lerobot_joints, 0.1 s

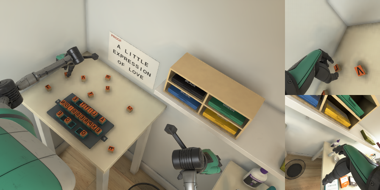R joints 82 30 -64 102 -132 95 -120, 544 -54 273, 0 0 -100, 100 0 0, 96, tips 15 -12 123, 21 106 124, 4 106 125, -13 107 122, -28 104 102. L joints 10 59 5 71 19 -85 66, 360 709 40, -21 1 -98, -6 -100 0, 21, tips 15 -21 124, 15 -72 125, 6 -43 74, -10 -40 66, -22 -39 60. Torso joints 280. Base. Camera 132 -235 1060, 39 50 -77, 87 -47 13
{"right_j1.pos": 82.0, "right_j2.pos": 29.8, "right_j3.pos": -63.8, "right_j4.pos": 102.1, "right_j5.pos": -131.7, "right_j6.pos": 94.7, "right_j7.pos": -119.7, "right_grip.pos": 100, "right_thumb_x.pos": 15.0, "right_thumb_y.pos": -12.0, "right_thumb_z.pos": 123.1, "right_index_x.pos": 21.1, "right_index_y.pos": 105.6, "right_index_z.pos": 124.2, "right_middle_x.pos": 4.0, "right_middle_y.pos": 106.3, "right_middle_z.pos": 125.3, "right_ring_x.pos": -12.5, "right_ring_y.pos": 106.7, "right_ring_z.pos": 121.6, "right_little_x.pos": -28.1, "right_little_y.pos": 104.4, "right_little_z.pos": 102.2, "left_j1.pos": 10.0, "left_j2.pos": 59.3, "left_j3.pos": 4.6, "left_j4.pos": 70.8, "left_j5.pos": 19.3, "left_j6.pos": -84.8, "left_j7.pos": 65.7, "left_grip.pos": 22, "left_thumb_x.pos": 15.2, "left_thumb_y.pos": -21.4, "left_thumb_z.pos": 124.4, "left_index_x.pos": 15.3, "left_index_y.pos": -72.3, "left_index_z.pos": 125.1, "left_middle_x.pos": 6.3, "left_middle_y.pos": -43.5, "left_middle_z.pos": 74.2, "left_ring_x.pos": -9.8, "left_ring_y.pos": -40.3, "left_ring_z.pos": 66.1, "left_little_x.pos": -21.6, "left_little_y.pos": -38.9, "left_little_z.pos": 59.5, "t1.pos": 279.8, "forward.pos": 0.0, "left.pos": 0.0, "turn_left.pos": 0.0}

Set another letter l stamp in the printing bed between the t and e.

{"right_j1.pos": 82.0, "right_j2.pos": 29.8, "right_j3.pos": -63.8, "right_j4.pos": 102.1, "right_j5.pos": -131.7, "right_j6.pos": 94.7, "right_j7.pos": -119.7, "right_grip.pos": 100, "right_thumb_x.pos": 14.9, "right_thumb_y.pos": -12.0, "right_thumb_z.pos": 123.1, "right_index_x.pos": 21.1, "right_index_y.pos": 105.6, "right_index_z.pos": 124.2, "right_middle_x.pos": 3.9, "right_middle_y.pos": 106.3, "right_middle_z.pos": 125.3, "right_ring_x.pos": -12.6, "right_ring_y.pos": 106.7, "right_ring_z.pos": 121.6, "right_little_x.pos": -28.2, "right_little_y.pos": 104.3, "right_little_z.pos": 102.2, "left_j1.pos": 10.2, "left_j2.pos": 59.0, "left_j3.pos": 4.3, "left_j4.pos": 70.3, "left_j5.pos": 19.1, "left_j6.pos": -84.3, "left_j7.pos": 65.7, "left_grip.pos": 17, "left_thumb_x.pos": 15.2, "left_thumb_y.pos": -26.4, "left_thumb_z.pos": 124.4, "left_index_x.pos": 15.3, "left_index_y.pos": -68.3, "left_index_z.pos": 125.1, "left_middle_x.pos": 6.0, "left_middle_y.pos": -43.7, "left_middle_z.pos": 74.7, "left_ring_x.pos": -9.8, "left_ring_y.pos": -40.4, "left_ring_z.pos": 66.1, "left_little_x.pos": -21.4, "left_little_y.pos": -38.8, "left_little_z.pos": 59.5, "t1.pos": 279.9, "forward.pos": 0.2, "left.pos": -0.2, "turn_left.pos": 0.0}
